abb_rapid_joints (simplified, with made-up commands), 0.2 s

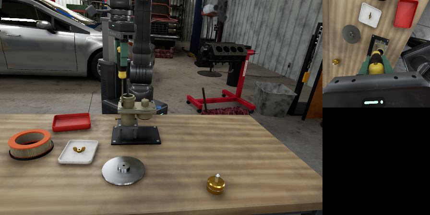R joints 47 18 73 0 89 64, 319 -367 292, 0 0 -100, -93 36 0, 32. Torso joints 385. Base. Camera 863 -846 439, -56 73 -39, 77 63 7
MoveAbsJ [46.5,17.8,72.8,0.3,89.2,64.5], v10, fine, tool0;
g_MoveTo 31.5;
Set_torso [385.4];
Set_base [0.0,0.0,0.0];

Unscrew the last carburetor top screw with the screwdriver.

MoveAbsJ [46.5,18.0,72.5,0.2,89.3,93.0], v20, fine, tool0;
g_MoveTo 21.8;
Set_base [0.1,0.1,0.0];
